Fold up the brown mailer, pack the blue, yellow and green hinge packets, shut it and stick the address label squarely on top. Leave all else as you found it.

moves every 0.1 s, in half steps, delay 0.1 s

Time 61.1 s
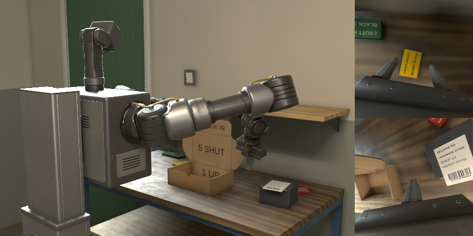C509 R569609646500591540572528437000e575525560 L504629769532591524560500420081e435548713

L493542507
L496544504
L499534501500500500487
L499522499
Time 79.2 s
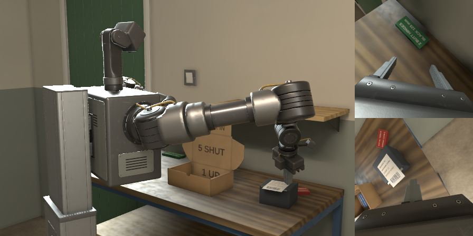C509 R597609601515591538545528415000e574526517 L492624784507584554599500486087e432538744

R499498507500498500500 L435500507500492500500 B505500484
R497500509 L439500508500492500500e455494504 B505500486
R499500510500498500500 L445500508500492500500e456496502 B504500488
R502500510 L453500508500494500500 B504500489
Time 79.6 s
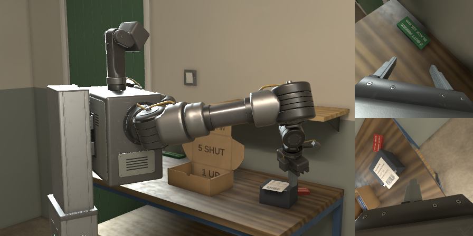C509 R599609597516591537542528414000e574526514 L490624785507584554599500487087e430538747

R500500508500498500500 L459502505499496501500 B503500491
R499500510 L466500504500496500500 B502500494
R497500511500498500500 L472498503500496500500 B501500496
R497498511 L477498503
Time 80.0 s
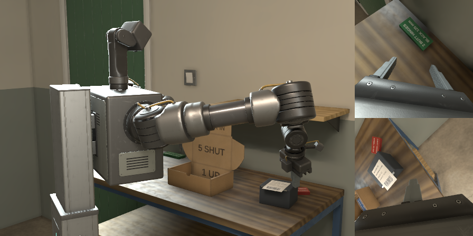C509 R601609595516591537541528413000e574526513 L487624785507584554599500488087e428539748

R497498511500498500500 L485500505500498500500
R499500510500498500500 L489500503
L492500503500498500500
R500500503
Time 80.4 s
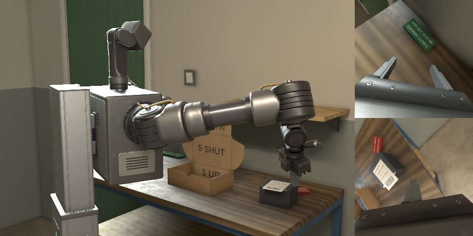C509 R601609597516592537542528414000e574526515 L485624786506584554599500489087e426539748

hold
hold
L501506537500484497500
L503514572498466496500
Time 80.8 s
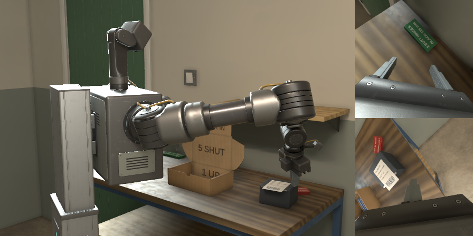C509 R600609597516591537542528414000e574526515 L484624789504584554600499494087e427539748

L503520589500458494500
L506518589500458494500
L503516586500460494500
L502516579500462494500
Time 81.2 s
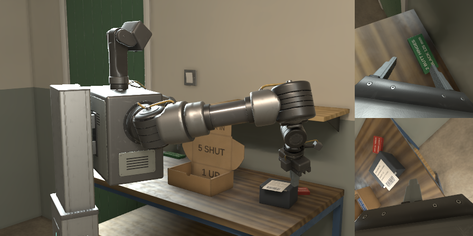C509 R601609598516592537542528414000e574526515 L485628807491585553597496523087e442543747

L501518568501466496500
L504518554501474496500
L505510530501486499500
L502502510501494499500
